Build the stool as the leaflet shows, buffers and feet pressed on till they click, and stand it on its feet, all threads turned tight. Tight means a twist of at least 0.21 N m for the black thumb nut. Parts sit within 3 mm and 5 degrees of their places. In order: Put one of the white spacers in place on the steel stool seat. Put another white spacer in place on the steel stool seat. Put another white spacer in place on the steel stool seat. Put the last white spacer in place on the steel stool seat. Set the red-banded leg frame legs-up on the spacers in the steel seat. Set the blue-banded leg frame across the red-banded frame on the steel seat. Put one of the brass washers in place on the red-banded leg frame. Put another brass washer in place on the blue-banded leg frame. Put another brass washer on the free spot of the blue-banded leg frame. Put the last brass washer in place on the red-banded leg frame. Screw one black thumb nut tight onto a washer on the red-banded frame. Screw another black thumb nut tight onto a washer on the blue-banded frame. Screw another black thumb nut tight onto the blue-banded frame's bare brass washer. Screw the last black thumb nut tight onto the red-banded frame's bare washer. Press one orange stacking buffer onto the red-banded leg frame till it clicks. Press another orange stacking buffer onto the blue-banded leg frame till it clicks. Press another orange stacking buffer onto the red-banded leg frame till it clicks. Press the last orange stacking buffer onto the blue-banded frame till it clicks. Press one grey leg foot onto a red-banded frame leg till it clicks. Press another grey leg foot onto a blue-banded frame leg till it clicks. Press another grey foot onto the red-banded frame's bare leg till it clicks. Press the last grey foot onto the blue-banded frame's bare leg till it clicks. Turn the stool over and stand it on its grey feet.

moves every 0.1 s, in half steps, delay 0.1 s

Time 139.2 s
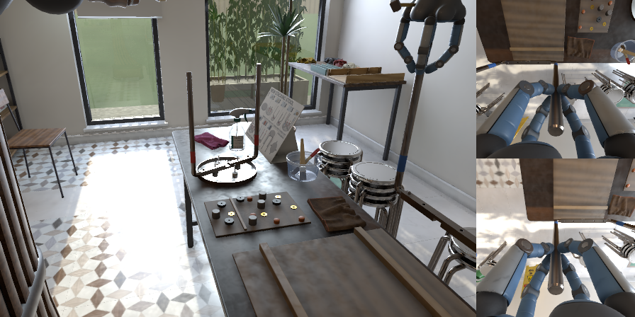C524 R641537401500600500548500588014t500482677i519500676m500516676r485500675e553470339 L617536480500600500412500548014t500518677i517501677m499484675r484500676e512486491

R447484519500492500500 L428484513500494500500e464510570
R441494520501492502500 L418494512498492501500e458520572
R436498521501490502500 L412498514498490501500e447504577
R431498525501490502500 L404502514498490501500e435478581
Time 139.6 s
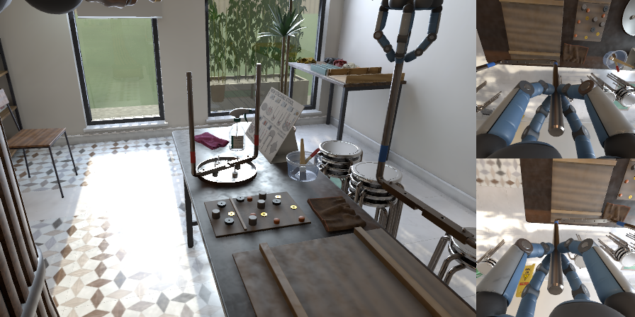C524 R631534404500600500544500590014t500482677i519500676m500516676r485500675e552466333 L604533482501600501410500544014t500518677i517501677m499484675r484500676e504488507

R429498524501490502500 L399502514497488502500t500491495i481501487m501514492r517502489e433480575
R427500525501490502500 L397500515497488502500e435486567
R429498524500490500500 L399500514497490502500e434480559
R429500524498488501500 L401502512498490504500e439490552
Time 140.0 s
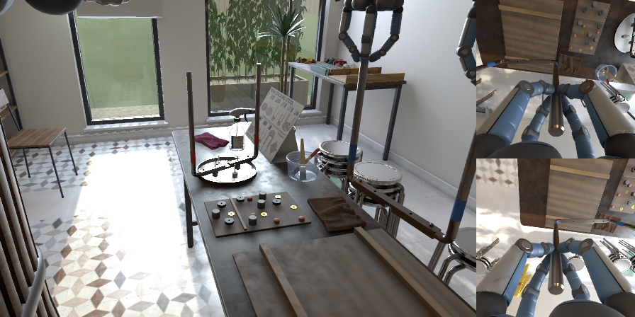C524 R616534410500600500536500593014t500482677i519500676m500516676r485500675e551461326 L583534486501600501407501536014t500518677i517501676m499484675r484501676e487483526

R430500526500488503500 L402502514498490504500e436502548
R430502526501490502500 L403502513498488501500e432508546
R429502524501490502500 L402500511498488501500e434512542
R429498524501490502500 L401498510498490504500e436512538
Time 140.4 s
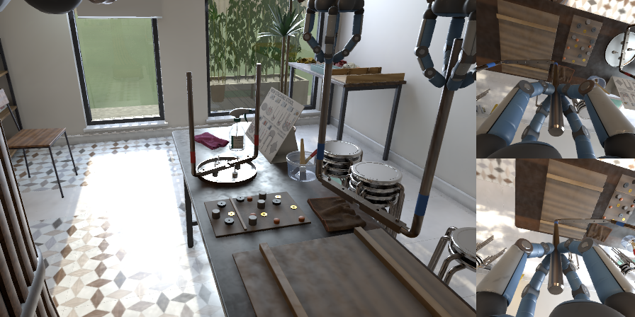C524 R600535416501600500528500596014t500482677i519500676m500516676r485500675e550459323 L561535489501600501404501528014t500518677i517502676m499484675r484501675e470482538

R428498527501488502500 L399500511500490503500e427486535
R428500527501488502500 L401502510498490501500e417464532
R429500524501490502500 L404500510498490501500e425480527
R436498521500490500500 L414498507500490503500e433494523
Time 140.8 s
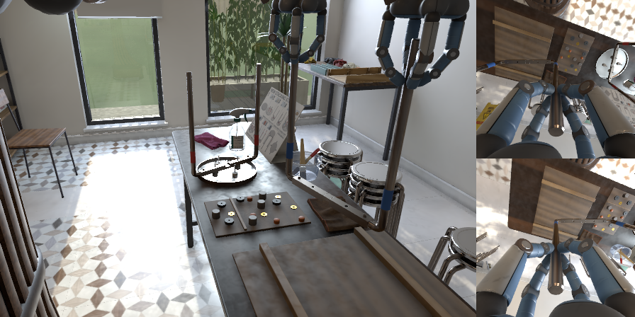C524 R585536423500600500520500598014t500482677i519500676m500516676r485500675e550456324 L539536492501600501402501521014t500518677i517502676m499484675r484501675e451478547

R451500518498492501500 L432500505500492503500
R468498511500496503500 L457500502498494501500
L482500498
R498498497
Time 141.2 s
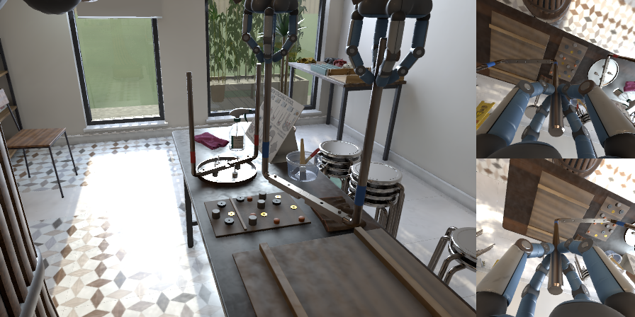C524 R573536428500600499515501599014t500482677i519500676m500516676r485500675e549456326 L524536494501600500401501514014t500518677i517502676m499484675r484501675e438478551

L499496496
hold
hold
hold
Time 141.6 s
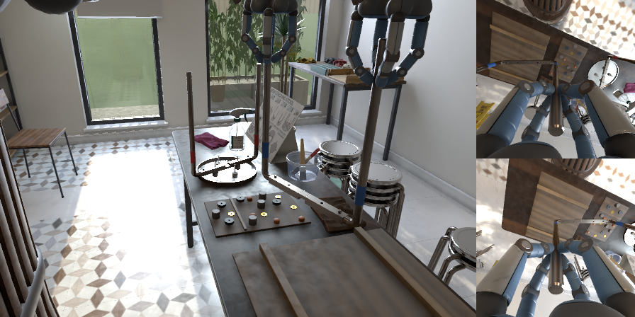C524 R574536427499600500515500599014t500482677i519500676m500516676r485500675e550456326 L524536494500600500401500514014t500518677i518502676m499484675r484501675e438478551

hold
R499496496 L498494497
hold
Ri483500489
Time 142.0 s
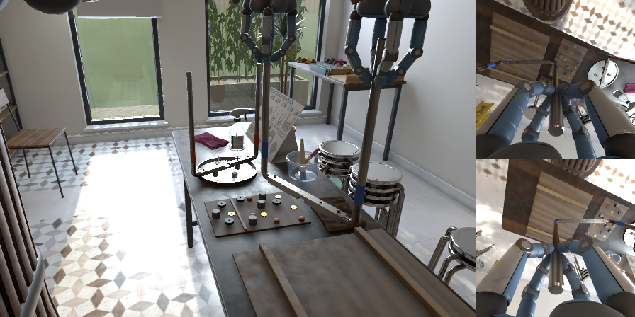C524 R573536428500600500515501599014t500482677i519500676m500516676r485500675e550456326 L524536494500600500401500514014t500518677i518502676m499484675r484501675e438478551

hold
hold
B500503500
B499507500
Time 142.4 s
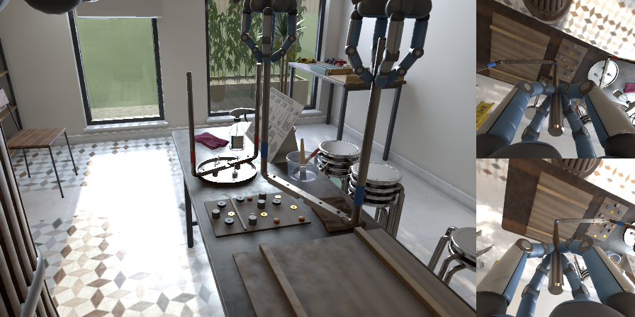C524 R573536428499600500515500599014t500482677i519500676m500516676r485500675e549456326 L524536494500600500401500514014t500518677i518501676m499484675r484501675e437478552

B499512500
L496498501500500500500 B498518500
R496496501t500509495i483500490m501484490 Lt501491496i480501487m502513493r517502490 B498523500
B497527500
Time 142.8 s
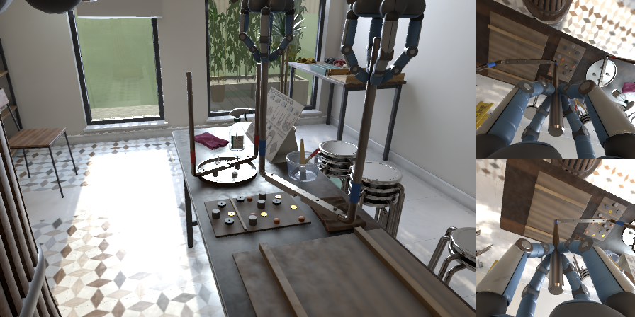C524 R572536432499600500515500599014t500482677i519500676m500516676r485500675e548456331 L522536498500600501401500514014t500518677i518501676m499484675r484501675e436478556

B497532500
B496536500
B496540500
B495544500
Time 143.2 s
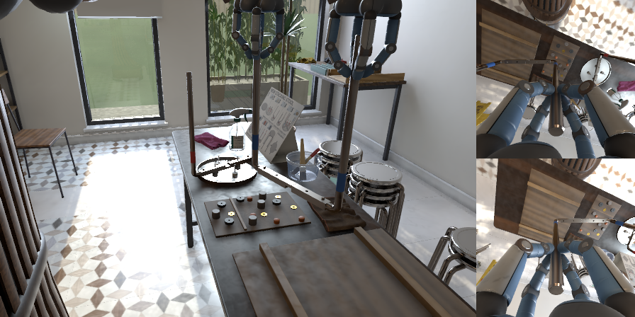C524 R565536447499600500515500599014t500482677i519500676m500516676r485500675e541455348 L516536513500600500401500514014t500518678i518502676m500484675r484501676e429478573

B495547499
B495550500
B495553500
B494555500
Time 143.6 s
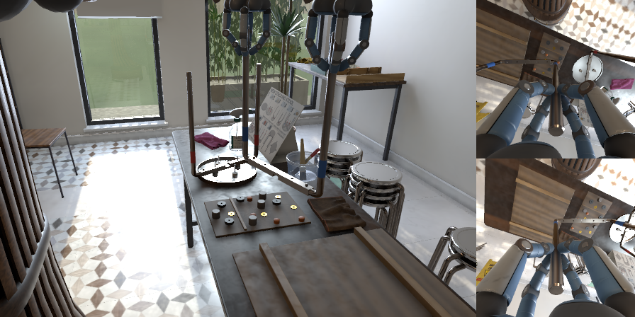C524 R559536465499600500515500599014t500482677i519500676m500516676r485500675e535455363 L509536531500600500401500514014t500518678i518502676m500484675r484501676e423478589

B494557500
B494558500
B494559499
B494560500
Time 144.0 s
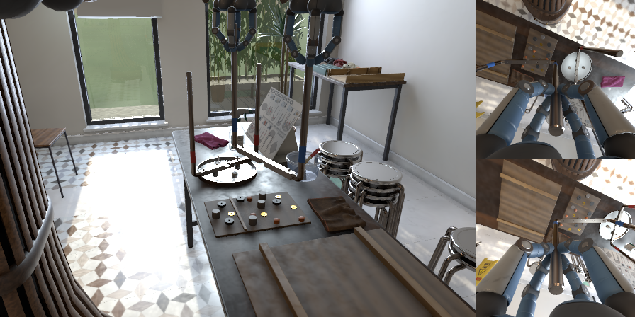C524 R549536489499600500515501599014t500482677i519500676m500516676r485500675e525455387 L500536555500600500401500514014t500518678i518502676m500484675r484501676e414478612

B494560500
B494559500
B494558500
B494556500
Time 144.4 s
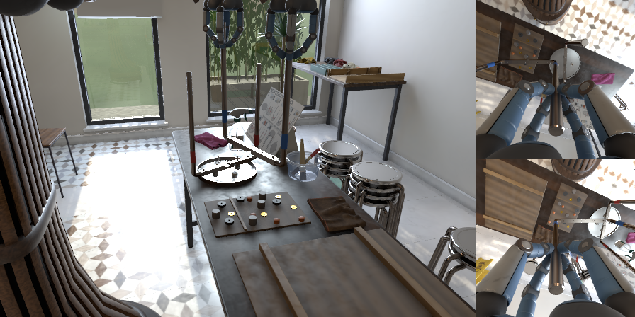C524 R538536517500600499515501599014t500482677i519500676m500516676r485500675e513456418 L489536583500600500401500514014t500518678i518502676m500484675r484501676e402478644

B494554499
B495552499
B495550500
B495547500
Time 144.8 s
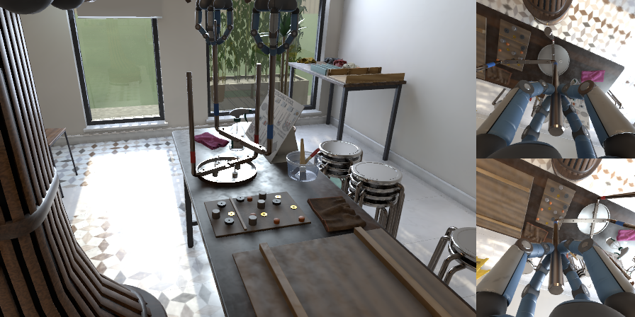C524 R529536539500600500515501599014t500482677i519500676m500516676r485500675e504455439 L480536605500600500401500515014t500518678i518502676m500484675r484501676e394478665

B496543500
B496539500
B496536500
B497531500
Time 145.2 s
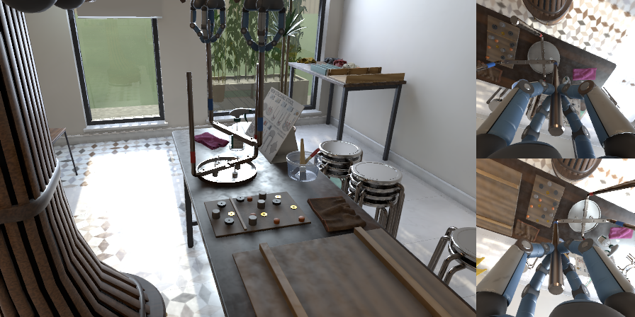C524 R523536555500600499515501599014t500482677i519500676m500516676r485500675e499456453 L474536621500600500401500515014t500518678i518502676m500484675r484501676e388478679

B497526500
B498521500
B498517500
B499511500
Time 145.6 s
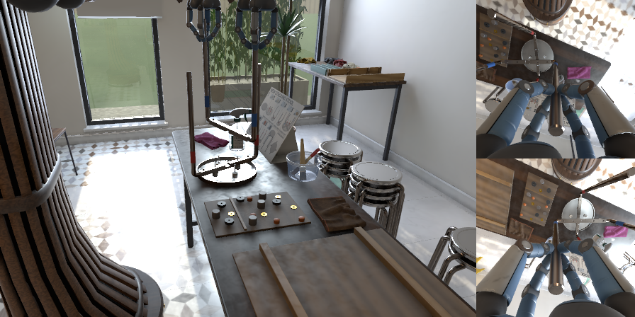C524 R519536566500600499515501599014t500482677i519500676m500516676r485500675e495456464 L470536632500600500401500515014t500518678i518502676m500484675r484501676e384478690

B499506500
hold
hold
hold
